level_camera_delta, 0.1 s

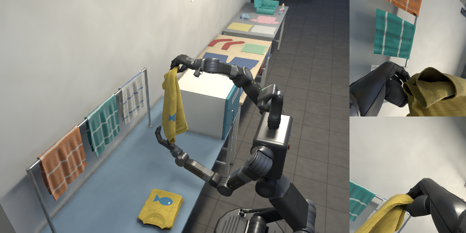R -20 717 1435, -61 71 34, -62 -70 34, 2, tips 15 37 125, 22 54 127, 2 54 128, -12 47 122, -28 49 109. L -80 1088 1419, -1 -85 53, 100 0 1, 31, tips 15 -24 124, 21 -70 125, 4 -70 125, -13 -70 122, -28 -73 109. Base. Camera 1439, -1 58 82, 100 2 0

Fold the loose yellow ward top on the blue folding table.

R500500500500500500498t507548471i496470484m504480489r500500500l500500500 L500500500500500500493t500498501i500505500m500505500r500505500l500505500 B500500500
